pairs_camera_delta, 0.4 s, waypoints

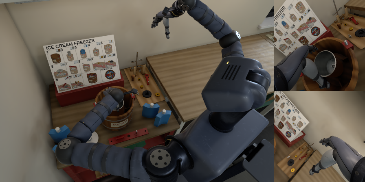R 125 -321 944, -6 62 78, -60 -65 47, 96, tips 15 -12 123, 21 106 124, 4 106 125, -13 107 122, -28 104 102. L -132 61 1052, -6 61 79, 35 75 -56, 96, tips 15 21 118, 21 -114 119, 4 -116 120, -12 -116 116, -28 -113 96. Base. Camera 1063, 6 -62 -78

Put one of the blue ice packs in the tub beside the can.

R: position x=+0 y=+0 z=+0 | L: position x=+1 y=-7 z=-9 rotation rx=+0.1 ry=+0.0 rz=+0.1 thumb thumb_x=+0 thumb_y=+0 thumb_z=+0 index index_x=+0 index_y=-1 index_z=-1 middle middle_x=+0 middle_y=+0 middle_z=+0 ring ring_x=+0 ring_y=+0 ring_z=+0 little little_x=+0 little_y=+0 little_z=+0 | base forward=+0 left=+0 turn_left=+0.0
